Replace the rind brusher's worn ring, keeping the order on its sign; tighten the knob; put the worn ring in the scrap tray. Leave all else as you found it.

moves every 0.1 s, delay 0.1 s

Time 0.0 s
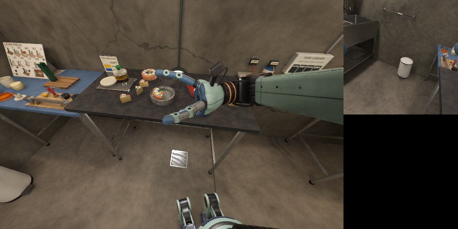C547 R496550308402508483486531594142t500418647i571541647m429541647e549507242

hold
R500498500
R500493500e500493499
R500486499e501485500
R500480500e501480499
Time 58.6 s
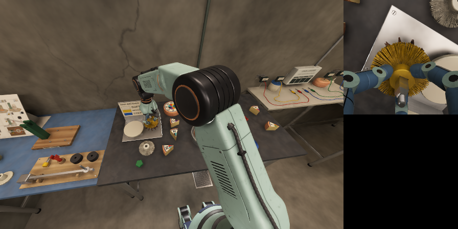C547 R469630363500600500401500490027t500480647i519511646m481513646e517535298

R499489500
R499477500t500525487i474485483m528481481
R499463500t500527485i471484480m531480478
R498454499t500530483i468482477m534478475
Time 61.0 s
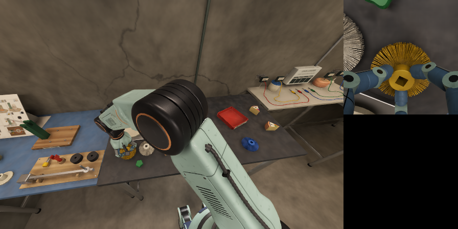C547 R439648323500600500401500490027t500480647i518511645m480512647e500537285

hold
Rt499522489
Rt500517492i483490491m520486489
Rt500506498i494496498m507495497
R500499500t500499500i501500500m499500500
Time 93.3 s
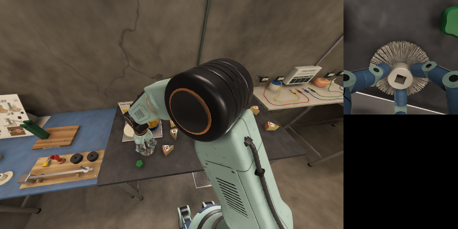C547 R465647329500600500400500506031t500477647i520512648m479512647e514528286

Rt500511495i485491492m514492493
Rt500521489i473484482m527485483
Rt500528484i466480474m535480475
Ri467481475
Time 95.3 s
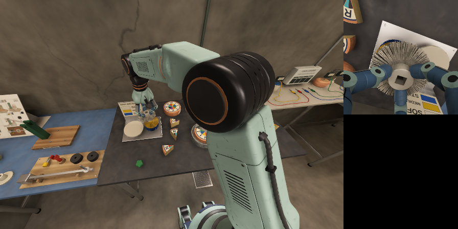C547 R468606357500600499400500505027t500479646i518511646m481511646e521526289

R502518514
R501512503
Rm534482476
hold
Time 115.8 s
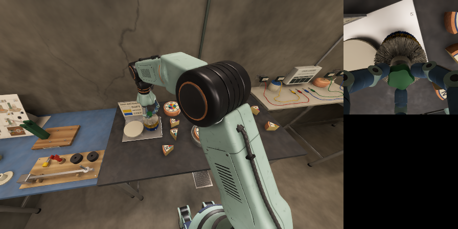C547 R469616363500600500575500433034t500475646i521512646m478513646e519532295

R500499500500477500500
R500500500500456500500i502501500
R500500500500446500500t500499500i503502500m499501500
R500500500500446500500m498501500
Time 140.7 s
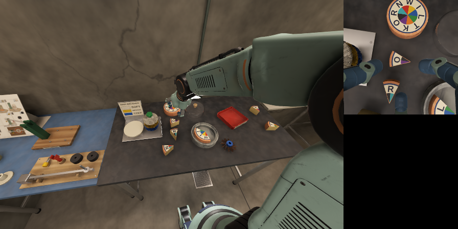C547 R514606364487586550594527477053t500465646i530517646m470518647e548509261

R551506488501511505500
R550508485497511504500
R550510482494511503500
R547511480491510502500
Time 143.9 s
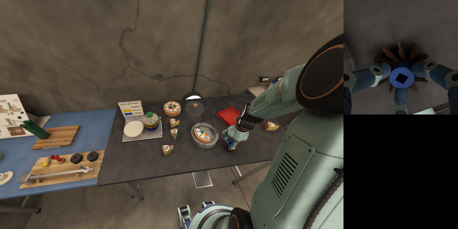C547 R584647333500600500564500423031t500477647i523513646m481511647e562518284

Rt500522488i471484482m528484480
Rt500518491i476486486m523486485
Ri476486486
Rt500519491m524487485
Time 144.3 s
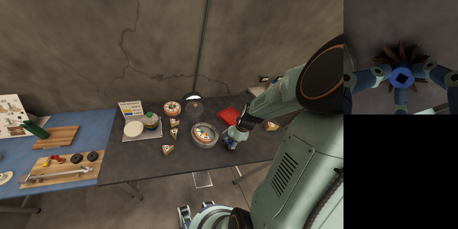C547 R584648333500600500564500423027t500479646i520512645m483510646e562518284

R500499500t500519490i475485485m525486484
R500492500t500520489i474485484
R500482500i473484484m526485483
R501470502500499500500
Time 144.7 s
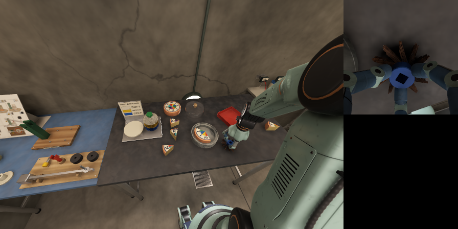C547 R584644333500600500564500423027t500479645i520512645m483510646e561516281

R502460505
R505458514500498500500
R509463525t500523488i471482481m529484480
R513476536499499500500t500525486i468481478m531483477
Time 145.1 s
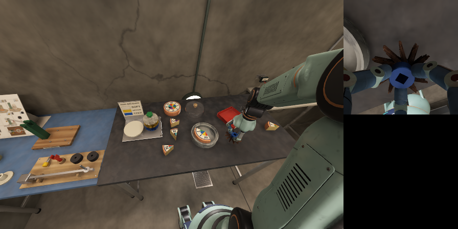C547 R587627339500600500565500424027t500479645i520512645m483510646e559513275

R517488544499499500500
R517497546500499500500
R517499547501499500500
R517500547501499500500
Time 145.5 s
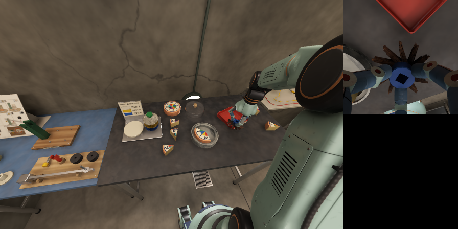C547 R594623359500600500566500425027t500479645i520512645m483510645e565521289

R518501546500499500500
R518503546500499500500
R517506546501499500500
R514515539501498500500
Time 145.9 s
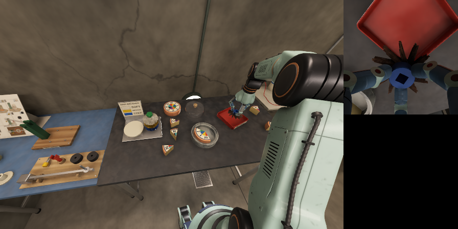C547 R602624379500600499568499426027t500479645i520512645m483510645e571534304

R510525529501498500500
R506527518501498499500
R503522507501498499500
R501511501
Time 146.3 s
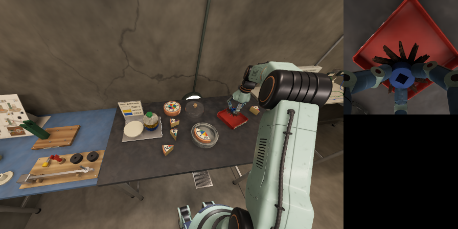C547 R605634388500600499570499428027t500479645i520512645m483510645e574543311

R500504500
hold
hold
R505506497
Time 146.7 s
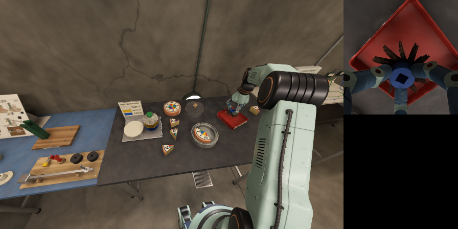C547 R605636388500600500570500429027t500479645i520512645m483510645e575544312

R509513494
R508519495
R504521497
R501519499
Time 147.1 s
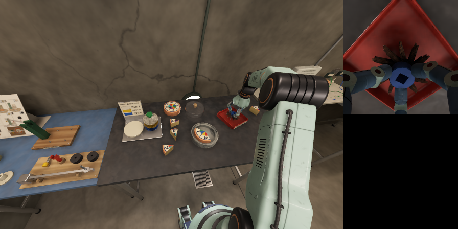C547 R608643386500600500570500429027t500479645i520512645m483510645e577546313

R500513500i469480477
R500507500
hold
hold
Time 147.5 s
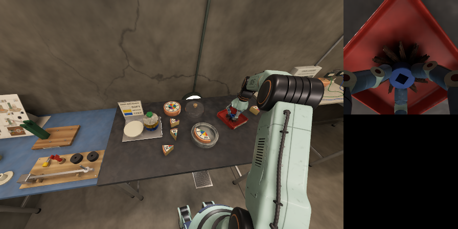C547 R608647386500600500570500429026t500479645i520511645m483510645e577548314

R500501500t500513494i483489491m517491491
R500500500t500501500i499500500m501500500
Rt500498500i502501500m498501500
Rt500496500i503502500m497502500
Rt500490500i508505500m489506500
Rt500488500i510506500m487507500
Rt500495501i503502501m494503501
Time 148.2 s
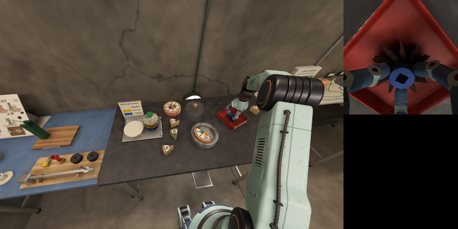C547 R608647386500600500570500429036t500474646i524514645m479513646e577548314

R500493500t500490501i508505501m490506501
R500482500t500481501i515509501m484509501
R500469499501500500500m484509500
R499460497503500499500i511506500
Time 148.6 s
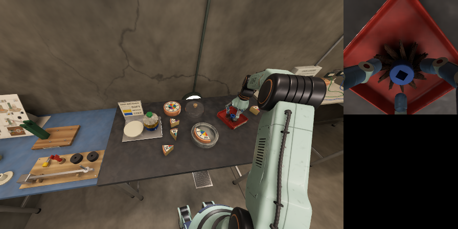C547 R608643386500600500570500429064t500460647i534520647m466520647e577546313

R497456492507500497500
R495457486512500495500
R493461482516500494500
R492467480517500494500
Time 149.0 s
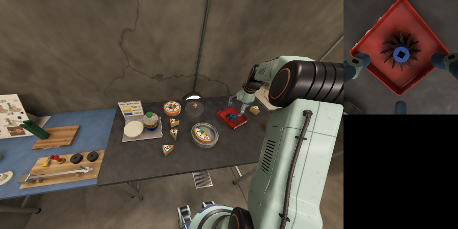C547 R607625383505599511570505429088t500448647i545526647m455526647e572532302

R492471480517500493500
R492471481517500493500
R492471481517500493500
R493473481516500493500
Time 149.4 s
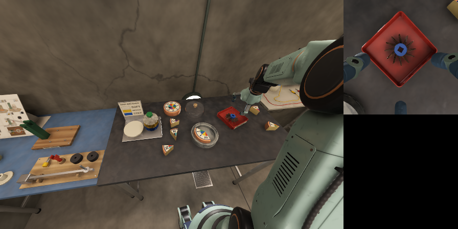C547 R603610374516590540571517432088t500448647i545526647m455526647e561514276

R494477484514500494500
R495481487511500496500
R497488492507500498500
hold
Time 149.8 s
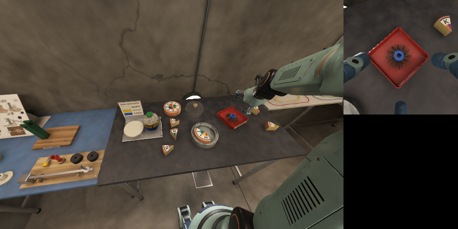C547 R601600368522580556573525436088t500448647i545526647m455526647e555509263

hold
hold
hold
hold
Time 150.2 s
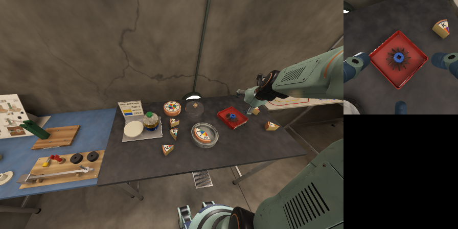C547 R601600368522579557573525437088t500448647i545526647m455526647e555509263

hold
hold
hold
hold
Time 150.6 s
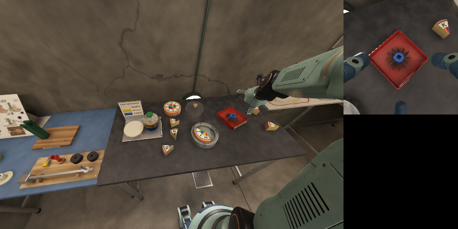C547 R601600368522579557573525437088t500448647i545526647m455526647e555509263

hold
hold
hold
hold
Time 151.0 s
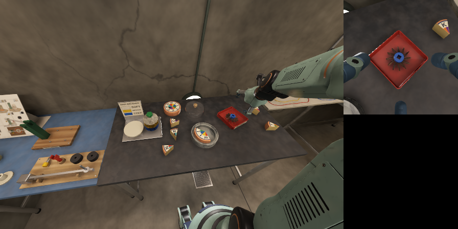C547 R601600368522579557573525437088t500448647i545526647m455526647e555509263

done
